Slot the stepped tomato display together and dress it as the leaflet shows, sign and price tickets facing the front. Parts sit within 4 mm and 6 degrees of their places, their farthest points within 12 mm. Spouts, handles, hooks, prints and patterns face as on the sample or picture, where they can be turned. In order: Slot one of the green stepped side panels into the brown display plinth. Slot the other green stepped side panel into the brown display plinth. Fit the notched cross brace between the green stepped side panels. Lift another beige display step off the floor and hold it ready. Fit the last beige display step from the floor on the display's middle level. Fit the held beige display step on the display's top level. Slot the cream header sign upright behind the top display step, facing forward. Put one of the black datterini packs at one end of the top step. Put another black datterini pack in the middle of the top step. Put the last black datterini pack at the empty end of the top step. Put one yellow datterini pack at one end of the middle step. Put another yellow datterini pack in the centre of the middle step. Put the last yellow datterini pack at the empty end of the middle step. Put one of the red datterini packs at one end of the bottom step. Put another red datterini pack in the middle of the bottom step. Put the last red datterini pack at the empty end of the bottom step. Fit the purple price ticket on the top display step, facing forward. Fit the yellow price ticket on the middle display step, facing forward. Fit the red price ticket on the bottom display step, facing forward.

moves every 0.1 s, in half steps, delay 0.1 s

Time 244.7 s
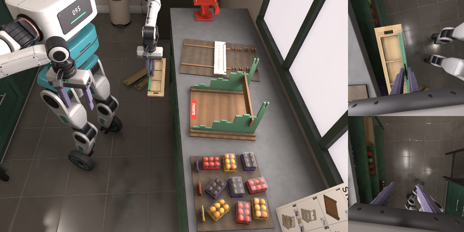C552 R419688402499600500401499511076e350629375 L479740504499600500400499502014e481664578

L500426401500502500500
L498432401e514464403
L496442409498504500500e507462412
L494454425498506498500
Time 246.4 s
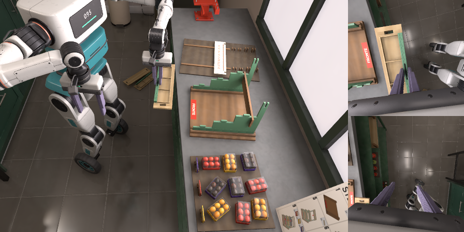C552 R438688394500600500401500511076e368629367 L496720466500600500400500505014e503655541

B561500501
B559500501
B554500500
B546500500
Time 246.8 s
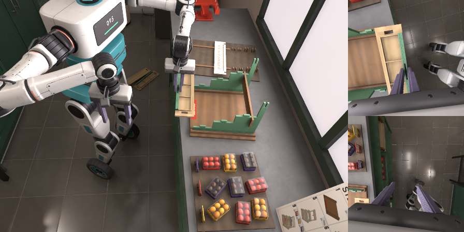C552 R463688383499600500401499511076e393629356 L521720456500600500400500505014e527655531

B536500500
B524500500
B510500500
R496498502
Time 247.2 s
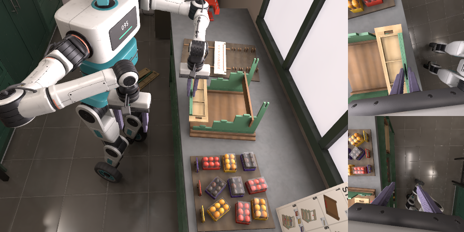C552 R473688378499600500401499511076e403629352 L532721451499600500400499505014e537655526

hold
hold
hold
hold
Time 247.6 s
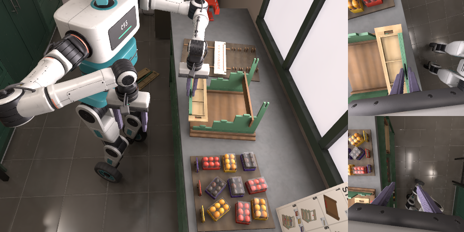C552 R472688379499600500401499511076e403629352 L531720451500600500400500505014e537655526

hold
L506506497
L513514493
L515522492
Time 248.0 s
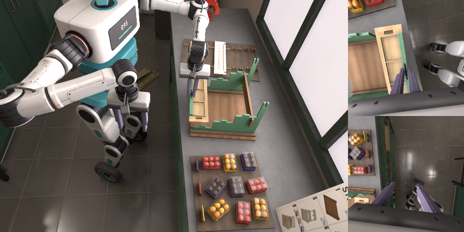C552 R472688379500600500401500511076e403629352 L532722451500600500400500505014e537656525

L515524492
L513518493
L508510497
L502504498
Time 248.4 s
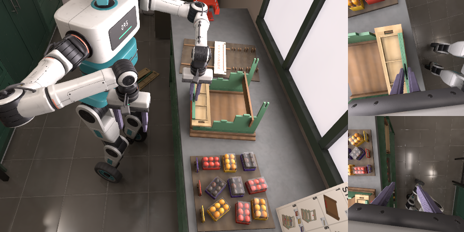C552 R472688379500600500401500511076e403629352 L535726449500600500400500505014e536658524

hold
L500500500
hold
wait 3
L506502499
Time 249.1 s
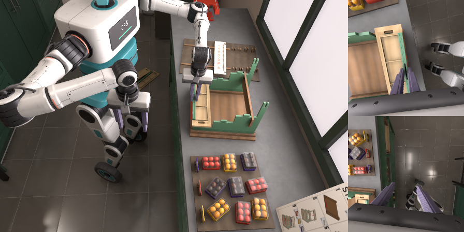C552 R472688379500600500401500511076e403629352 L535726449500600500400500505014e536658524

L510508499
L510514499
L508516499
L504518500
